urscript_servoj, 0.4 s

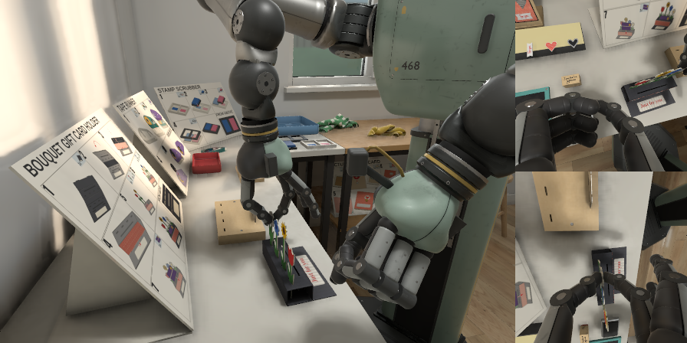R joints 108 29 -118 110 -66 15 16, 464 -124 95, -11 5 -99, -89 44 12, 0, tips 0 -6 145, 23 78 145, 0 8 146, -23 77 145. L joints 112 40 -128 124 -30 -18 -153, 526 66 119, 40 -43 -81, -73 -69 0, 0, tips 0 0 145, 23 -11 108, 0 -12 108, -23 -11 108. Torso joints 670. Base. Camera 788 216 355, -61 -71 -35, -75 66 -1
servoj([1.8832, 0.5066, -2.0546, 1.9170, -1.1439, 0.2591, 0.2721]) # right
rq_move(255) # right
set_thumb([0.000, -0.006, 0.145]) # right
set_index([0.023, 0.078, 0.145]) # right
set_middle([0.000, 0.008, 0.146]) # right
set_ring([-0.023, 0.077, 0.145]) # right
servoj([1.9481, 0.6974, -2.2404, 2.1677, -0.5193, -0.3080, -2.6654]) # left
rq_move(255) # left
set_thumb([0.000, 0.000, 0.145]) # left
set_index([0.023, -0.011, 0.108]) # left
set_middle([0.000, -0.012, 0.108]) # left
set_ring([-0.023, -0.011, 0.108]) # left
set_torso([0.670])
set_base([0.000, 0.000, 0.0000])

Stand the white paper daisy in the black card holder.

servoj([1.8651, 0.5026, -2.0613, 1.9145, -1.1351, 0.2345, 0.2725]) # right
set_thumb([0.000, 0.003, 0.141]) # right
set_middle([0.000, -0.006, 0.139]) # right
set_ring([-0.023, 0.078, 0.145]) # right
set_index([0.023, -0.011, 0.109]) # left
set_middle([0.000, -0.011, 0.108]) # left
set_ring([-0.023, -0.011, 0.109]) # left
set_base([0.000, 0.000, 0.0002])
